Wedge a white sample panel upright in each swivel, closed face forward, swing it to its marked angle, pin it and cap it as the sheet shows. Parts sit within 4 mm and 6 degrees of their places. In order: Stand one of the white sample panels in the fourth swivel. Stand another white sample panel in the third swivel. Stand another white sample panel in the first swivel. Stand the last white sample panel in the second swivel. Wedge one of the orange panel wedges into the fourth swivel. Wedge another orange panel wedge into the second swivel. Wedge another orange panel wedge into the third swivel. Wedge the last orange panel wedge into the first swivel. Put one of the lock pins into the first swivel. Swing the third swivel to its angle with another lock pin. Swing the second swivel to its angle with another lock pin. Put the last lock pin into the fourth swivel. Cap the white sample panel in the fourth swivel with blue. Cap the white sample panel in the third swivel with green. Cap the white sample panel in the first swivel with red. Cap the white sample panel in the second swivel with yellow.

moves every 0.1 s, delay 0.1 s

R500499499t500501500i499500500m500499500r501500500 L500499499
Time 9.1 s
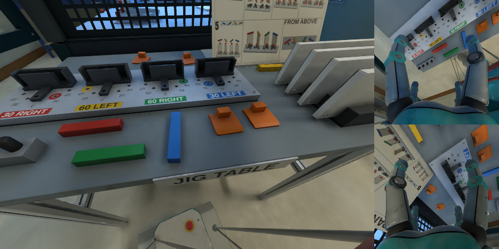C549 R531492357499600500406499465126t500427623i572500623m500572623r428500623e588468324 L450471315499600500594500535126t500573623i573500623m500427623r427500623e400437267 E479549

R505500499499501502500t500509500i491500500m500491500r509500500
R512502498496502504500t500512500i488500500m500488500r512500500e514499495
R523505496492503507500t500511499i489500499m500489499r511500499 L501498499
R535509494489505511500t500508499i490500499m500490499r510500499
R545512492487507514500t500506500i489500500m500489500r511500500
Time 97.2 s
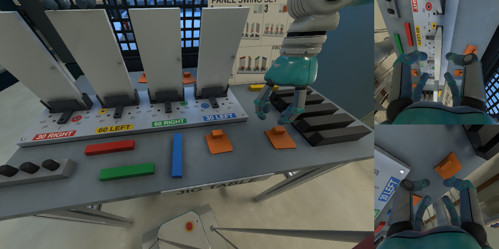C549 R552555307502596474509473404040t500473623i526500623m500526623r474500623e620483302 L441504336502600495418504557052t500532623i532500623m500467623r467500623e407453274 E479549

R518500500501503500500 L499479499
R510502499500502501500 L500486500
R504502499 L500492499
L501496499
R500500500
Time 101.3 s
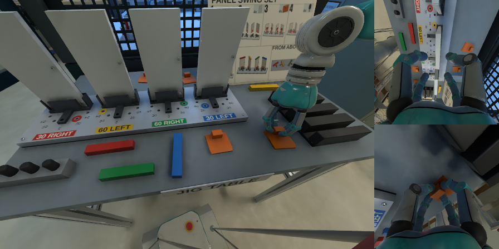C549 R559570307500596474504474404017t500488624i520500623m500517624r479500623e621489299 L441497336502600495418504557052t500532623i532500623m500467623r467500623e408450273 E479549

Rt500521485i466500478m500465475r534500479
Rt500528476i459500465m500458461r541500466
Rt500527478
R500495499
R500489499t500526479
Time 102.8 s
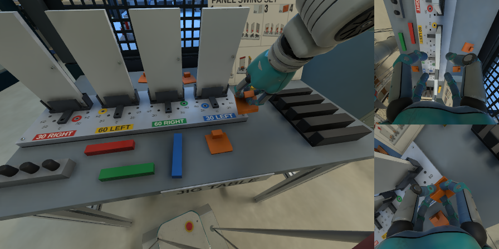C549 R533551326496582557514557419012t500490622i517500622m500515623r483500622e606498308 L441497336502600495418504557052t500532623i532500623m500467623r467500623e408450273 E479549

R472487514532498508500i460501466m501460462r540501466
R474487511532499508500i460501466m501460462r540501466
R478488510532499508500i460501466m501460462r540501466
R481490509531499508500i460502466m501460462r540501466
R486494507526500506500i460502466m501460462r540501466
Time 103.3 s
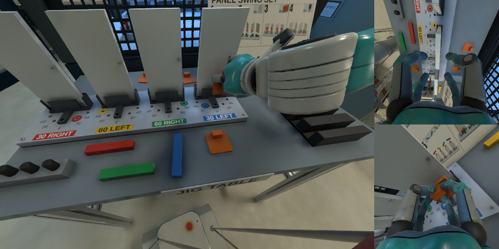C549 R520544334486536592505593464012t500490622i517500622m500515623r483500622e595511307 L441497336502600495418504557052t500532623i532500623m500467623r467500623e408450273 E479549

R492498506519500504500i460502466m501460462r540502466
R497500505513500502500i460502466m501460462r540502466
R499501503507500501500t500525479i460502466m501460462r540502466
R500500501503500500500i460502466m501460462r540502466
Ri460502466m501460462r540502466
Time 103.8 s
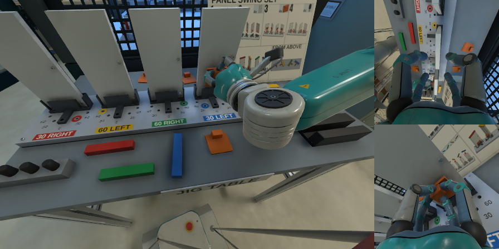C549 R518544336486515598501599485012t500490621i517500622m500515623r483500622e592515306 L441497336502600495418504557052t500532623i532500623m500467623r467500623e408450273 E479549

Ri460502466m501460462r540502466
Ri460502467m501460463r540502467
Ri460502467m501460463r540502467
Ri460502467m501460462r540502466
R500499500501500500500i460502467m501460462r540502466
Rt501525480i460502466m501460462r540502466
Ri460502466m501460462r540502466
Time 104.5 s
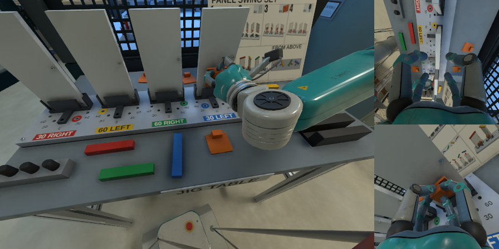C549 R518544337486514598501599486012t500490621i517500622m500515623r483500622e592515306 L441497336502600495418504557052t500532623i532500623m500467623r467500623e408450273 E479549

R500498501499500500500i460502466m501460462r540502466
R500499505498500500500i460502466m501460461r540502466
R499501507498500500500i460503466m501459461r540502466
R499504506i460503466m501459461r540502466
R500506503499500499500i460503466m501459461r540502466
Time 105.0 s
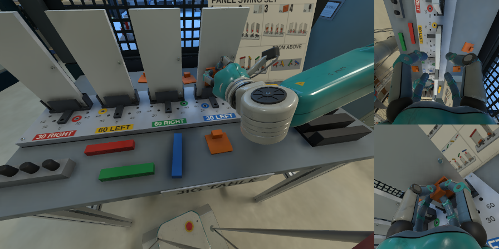C549 R517545339486517598501599483011t500490621i517500622m500515622r483500622e592515306 L441497336502600495418504557052t500532623i532500623m500467623r467500623e408450273 E479549

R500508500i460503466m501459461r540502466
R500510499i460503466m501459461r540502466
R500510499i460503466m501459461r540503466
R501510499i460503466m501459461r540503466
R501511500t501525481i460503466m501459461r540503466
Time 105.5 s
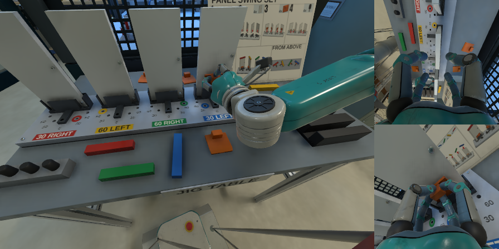C549 R518551339486518597502598483011t500490621i517500622m500515622r483500622e591517305 L441497336502600495418504557052t500532623i532500623m500467623r467500623e408450273 E479549

R500509500i460503466m501459461r540503466
R500506499i460503466m501459461r540503466
R500503499i460503466m501459461r540503466
Ri460503466m501459461r540503466
Ri460503466m502459461r540503466
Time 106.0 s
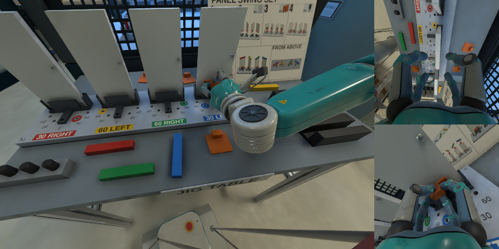C549 R517555339486518597502598483012t500490622i517500622m500515622r483500622e590518304 L441497336502600495418504557052t500532623i532500623m500467623r467500623e408450273 E479549

Rt501524481i460503466m502460461r540503466
Rt501524481i460503466m502459461r540503466
Rt501524481i460503466m502459461r539503466
Rt501524481i460503466m502459461r539503466
Rt500513492i476502486m501475484r524502486
Rt500501500i499500500m500499500r501500500
Rt500499500i501500500m500501500r499500500
Rt500498500i502500500m500502500r498500500
Rt500497499i503500499m500503499r497500499
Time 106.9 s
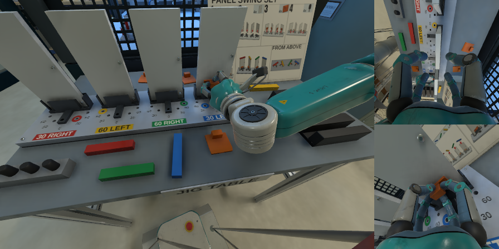C549 R517554339486518597502598483016t500487623i519500623m500516623r480500623e590518304 L441497336502600495418504557052t500532623i532500623m500467623r467500623e408450273 E479549

Rt500490500i507500500m500508500r493500500
Rt500489500i507500500m500510500r493500500
Rt500492501i504500501m500511502r496500501
Ri500500501m500505501r500500501
Ri499500500m500501500
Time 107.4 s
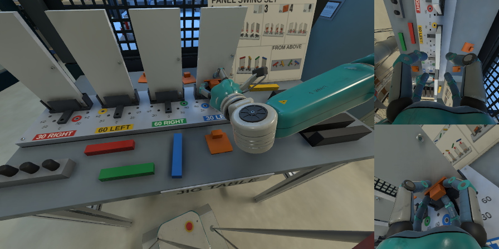C549 R517555339486518597502598483037t500476623i526500623m500526623r474500623e590518304 L441497336502600495418504557052t500532623i532500623m500467623r467500623e408450273 E479549

R501497496m500499500
R502495491
R503491484499500500500e502499500
R503486479496500500500
R506485482489502498500
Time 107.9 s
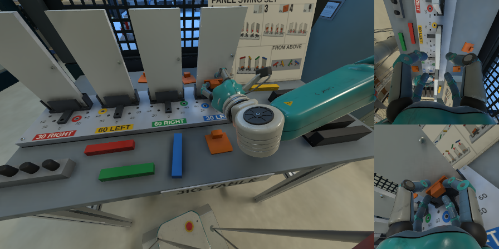C549 R518552335486519597502598481037t500475623i525500623m500525623r475500623e591518304 L441497336502600495418504557052t500532623i532500623m500467623r467500623e408450273 E479549

R510489490478503495500
R515490496471503492500
R520489497468503491500
R523489497467502492500
R525489497467501493500
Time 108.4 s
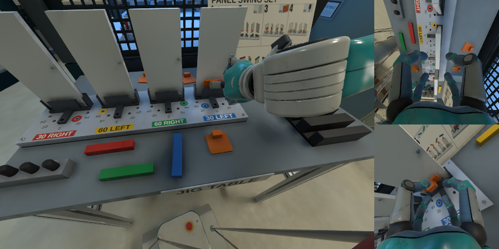C549 R526547330494562579511579439036t500476623i525500623m500525623r475500623e600507307 L441497336502600495418504557052t500532623i532500623m500467623r467500623e408450273 E479549

R526489496468500493500
R528488495468501494500
R529486494467501496500
R529484493467501499500
R526485493471501501500
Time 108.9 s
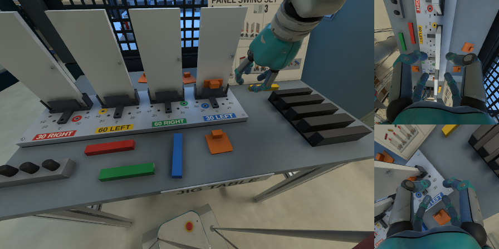C549 R540542327502595531516530406036t500476623i525500623m500525623r475500623e613487307 L441497336502600495418504557052t500532623i532500623m500467623r467500623e408450273 E479549

R520488494478501502500
R513492496486501502500
R507495497492501501500
R504497498496500500500
R502498498498500500500
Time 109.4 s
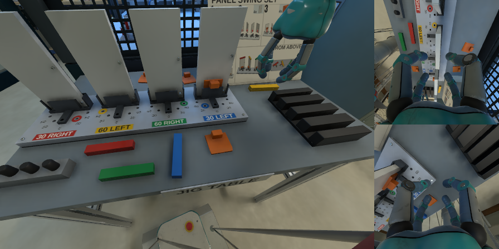C549 R548538325499600501514501401036t500476623i525500623m500525623r475500623e618480304 L441497336502600495418504557052t500532623i532500623m500467623r467500623e408450273 E479549

hold
R500499499
hold
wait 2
B500500496
B500500488
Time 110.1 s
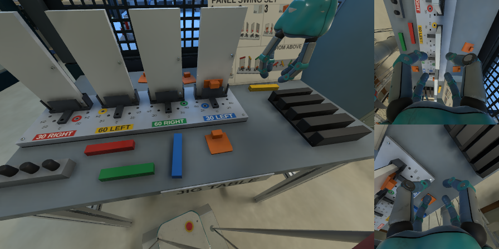C549 R548538325499600500514500401036t500476623i525500623m500525623r475500623e618480304 L441497336502600495418504557052t500532623i532500623m500467623r467500623e408450273 E479549

B500500477
B500499468
B500498460
R501499499 L501499500 B500497454
R501499500 B500496446
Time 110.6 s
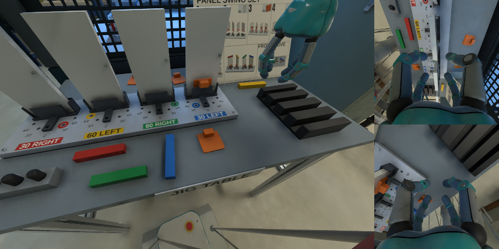C549 R548538325499600500514500401036t500476623i525500623m500525623r475500623e620480302 L441497336502600496418504557052t500532623i532500623m500467623r467500623e409450275 E479549

B500494440
L501498499 B500492435
B500490431
R501499500 B500487427
L501499500 B500485424
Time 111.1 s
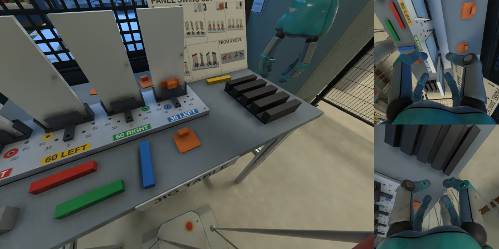C549 R549538325499600500514500401036t500476623i525500623m500525623r475500623e621480301 L441497336502600495418504557052t500532623i532500623m500467623r467500623e410450276 E479549

B500482423
B500479423
B501477420
B503474420
B504472424
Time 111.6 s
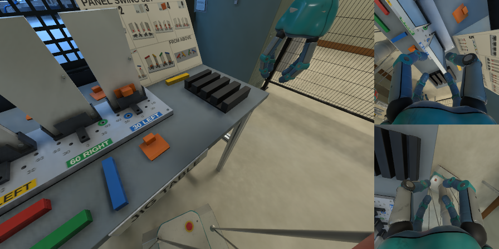C549 R549538325499600500514500401036t500476623i525500623m500525623r475500623e621480300 L441497336502600496418504557052t500532623i532500623m500467623r467500623e410450277 E479549

B505469432
B505467440
B505464446
B504462455
B504460462
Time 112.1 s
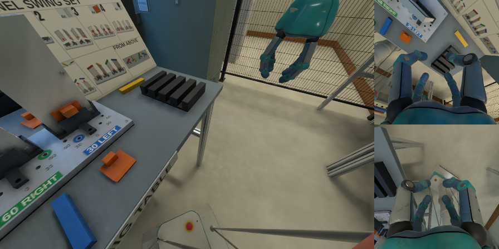C549 R549538325499600500514500401036t500476623i525500623m500525623r475500623e619480304 L441497336502600495418504557052t500532623i532500623m500467623r467500623e409450274 E479549

B503458465
B503456475
R499499501 B502455484
B502454488
L499498498 B501453493
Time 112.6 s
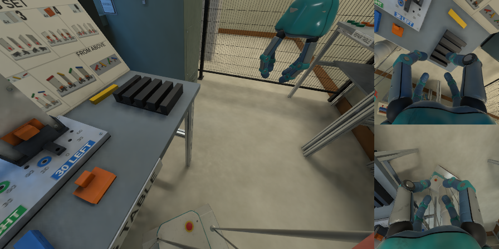C549 R549538325499600500514500401036t500476623i525500623m500525623r475500623e619480303 L441497336502600495418504557052t500532623i532500623m500467623r467500623e409450274 E479549

hold
hold
hold
hold
hold
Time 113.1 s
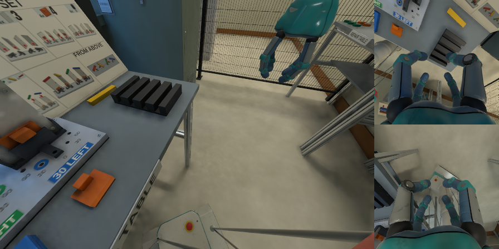C549 R549538325499600500514500401036t500476623i525500623m500525623r475500623e619480304 L441497336502600495418504557052t500532623i532500623m500467623r467500623e408450273 E479549

hold
hold
hold
hold
hold
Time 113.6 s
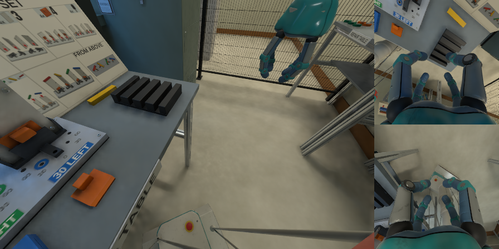C549 R549538325499600500514500401036t500476623i525500623m500525623r475500623e618480304 L441497336502600495418504557052t500532623i532500623m500467623r467500623e408450273 E479549

B500500500 E503499
E518496
E544489
E578481
E609473
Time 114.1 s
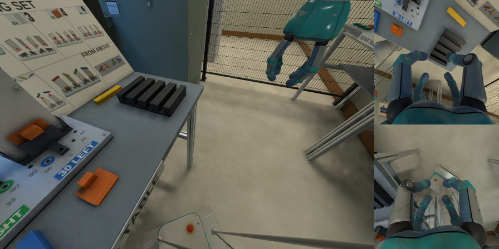C547 R558538318499600500504500400036t500476623i525500623m500525623r475500623e625480290 L452497341502600495424504565052t500532623i532500623m500467623r467500623e413450282 E485547

L499499499 E633468
E646464
R500499500 E649464
E639466
E618471
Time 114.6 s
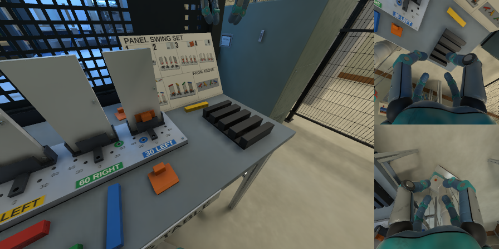C537 R599541254500600501437500422036t500476623i525500623m500525623r475500623e631484189 L534500341498600495486504599052t500532623i532500623m500467623r467500623e466454323 E526537

E588479
E553487
hold
hold
hold
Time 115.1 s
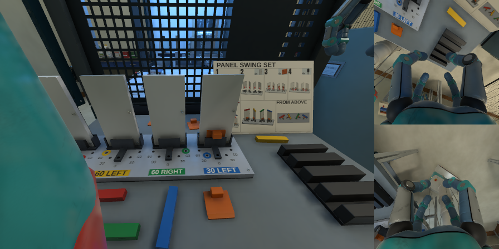C532 R600543213500600501413500452036t500476623i525500623m500525623r475500623e605485141 L572502318496600496524504597052t500532623i532500623m500467623r467500623e502455326 E548532

hold
hold
hold
R499498500 L499498499
R499493500e500495501 L499493499e500495500
